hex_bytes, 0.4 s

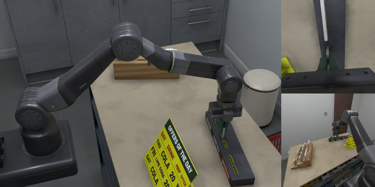R 271 976 1021, 0 100 0, 99 0 11, 5. Base. Camera 1047, -2 62 79, 100 4 0

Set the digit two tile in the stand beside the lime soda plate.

803801805800800800C2D800800800
